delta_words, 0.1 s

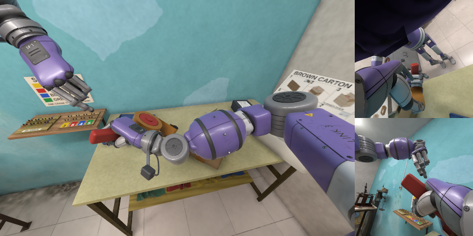R -219 268 242, -84 54 6, -44 -75 48, 0, tips 16 55 113, 20 37 77, 6 33 74, -9 28 71. L -248 152 285, 21 90 38, -58 -20 79, 43, tips 16 -7 125, 15 -87 125, 6 -43 74, -10 -40 66. Base. Camera 546, 0 60 80, 100 0 0

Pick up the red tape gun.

R right 17 up 35 away 45 tipnear 2 cw 7 tipleft 7t505523486i499494501m500500495r500501495 L left 2 up 15 near 13 tipnear 1 ccw 3 tipright 1t500500500i500500500m500500500r500500500 B500500500
